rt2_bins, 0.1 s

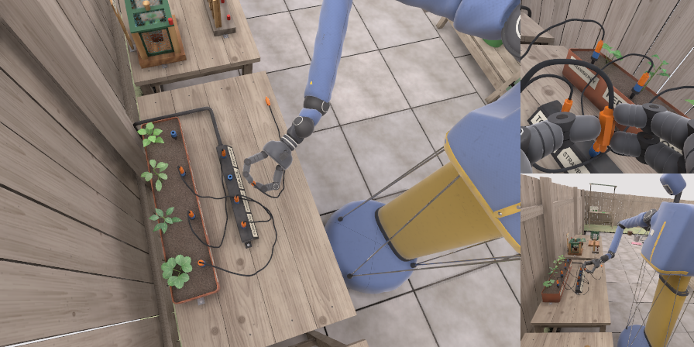R 655 -343 175, 86 38 -33, 49 -80 35, 9, tips 0 -17 157, 15 15 159, -15 14 160. Base. Camera 813 -18 1170, -19 -33 -93, -92 39 5

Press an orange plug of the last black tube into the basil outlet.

0 133 114 122 149 124 114 255 128 128 128 128 128 128 128 128 128 128 128 128
